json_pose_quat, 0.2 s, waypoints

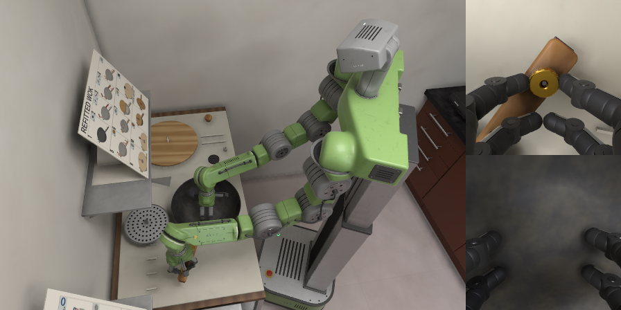R 491 149 31, 1 1 -100, -28 96 0, 70, tips 18 -43 146, 18 43 147, -18 43 146, -18 -43 147. L 484 440 104, 0 0 -100, 79 62 0, 23, tips 19 19 148, 18 -20 147, -18 -8 143, -18 8 143. Base. Camera 200 825 1327, 16 -61 -78, -96 -29 2
{"right": {"position": [0.491, 0.149, 0.031], "rotation": [0.006, -0.142, 0.990, 0.003], "gripper": 0.070, "thumb": [0.018, -0.043, 0.146], "index": [0.018, 0.043, 0.147], "middle": [-0.018, 0.043, 0.146], "ring": [-0.018, -0.043, 0.147]}, "left": {"position": [0.484, 0.440, 0.104], "rotation": [0.000, -0.438, -0.899, 0.002], "gripper": 0.023, "thumb": [0.019, 0.019, 0.148], "index": [0.018, -0.020, 0.147], "middle": [-0.018, -0.008, 0.143], "ring": [-0.018, 0.008, 0.143]}, "base": [0.000, 0.000, 0.000]}

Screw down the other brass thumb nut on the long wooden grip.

{"right": {"position": [0.488, 0.146, 0.016], "rotation": [0.000, -0.141, 0.990, 0.002], "gripper": 0.074, "thumb": [0.018, -0.043, 0.147], "index": [0.018, 0.048, 0.147], "middle": [-0.018, 0.043, 0.147], "ring": [-0.018, -0.050, 0.148]}, "left": {"position": [0.490, 0.445, 0.102], "rotation": [0.000, -0.287, -0.958, 0.000], "gripper": 0.032, "thumb": [0.019, 0.024, 0.147], "index": [0.018, -0.024, 0.147], "middle": [-0.018, -0.017, 0.145], "ring": [-0.018, 0.017, 0.145]}}
